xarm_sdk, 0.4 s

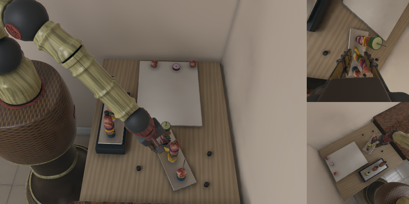R 556 -239 109, 34 16 -93, 84 39 37, 42. Base. Camera 439 -770 1138, 9 58 -81, 99 -13 1
arm.set_servo_cartesian([556.4, -238.6, 108.8, 158.2, -0.1, 115.0])
arm.set_gripper_position(273)
base.move(0.0, 0.0, 0.0)

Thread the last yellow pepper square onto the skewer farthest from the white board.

arm.set_servo_cartesian([561.7, -234.4, 89.8, 157.9, 0.2, 114.6])
base.move(0.1, 0.0, 0.0)
